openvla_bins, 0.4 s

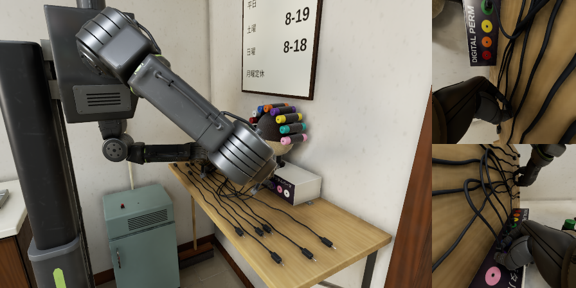R 197 151 883, 62 60 51, -46 -25 85, 3, tips 15 29 104, 14 52 106, 6 38 53, -8 36 47, -18 35 43. L -30 123 1079, -30 53 79, -89 15 -43, 4, tips 12 -28 105, 13 -51 105, 6 -37 62, -9 -34 56, -18 -33 49. Base. Camera 444, -2 -96 -29

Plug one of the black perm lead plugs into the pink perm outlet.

110 113 111 129 150 136 30 128 124 128 128 132 128 128 128 128 128 128 128 128 128 128 128 128 128 128 128 128 0 129 121 124 130 135 125 128 128 126 128 128 126 128 128 127 128 128 128
